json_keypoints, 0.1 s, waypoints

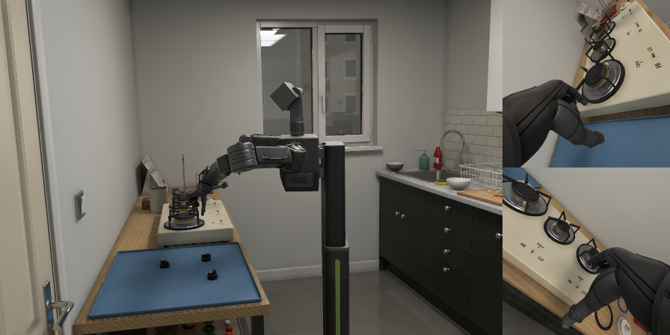R 422 -398 257, -1 0 -100, 97 25 -1, 81, tips 13 -11 103, 18 89 104, 3 90 105, -10 91 102, -23 86 87. L 483 151 181, 13 -4 -99, -71 70 -12, 36, tips 13 -7 105, 13 -73 106, 5 -36 62, -8 -34 56, -18 -33 50. Base. Camera 61 1915 609, 10 -99 -14, -99 -10 -3
{"right": {"points": [423.2, -397.9, 376.7, 373.5, -410.5, 257.1, 470.8, -385.0, 256.3], "thumb": [12.9, -11.0, 103.1], "index": [17.6, 89.2, 103.8], "middle": [3.3, 90.3, 104.7], "ring": [-10.1, 90.6, 102.0], "little": [-23.2, 86.4, 86.5]}, "left": {"points": [467.3, 156.5, 299.6, 463.0, 170.8, 177.4, 502.3, 132.1, 184.1], "thumb": [13.0, -6.6, 105.0], "index": [13.0, -73.2, 105.8], "middle": [4.6, -36.3, 62.1], "ring": [-8.5, -33.8, 55.5], "little": [-18.1, -32.7, 50.4]}, "base": [0.0, 0.0, 0.000]}

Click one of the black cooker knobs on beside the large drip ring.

{"right": {"points": [423.3, -397.5, 376.9, 373.6, -410.2, 257.4, 470.9, -384.7, 256.5], "thumb": [12.5, -11.9, 102.8], "middle": [3.4, 89.6, 105.6], "ring": [-10.0, 90.6, 102.0], "little": [-23.8, 88.8, 84.9]}, "left": {"points": [435.2, 253.4, 253.0, 422.2, 281.9, 131.9, 458.7, 221.6, 134.4], "thumb": [13.0, 3.7, 104.5], "index": [13.0, -82.6, 105.2], "middle": [5.5, -36.1, 61.9], "ring": [-8.2, -33.8, 54.9], "little": [-18.0, -32.7, 50.7]}, "base": [-0.1, -0.1, 0.000]}
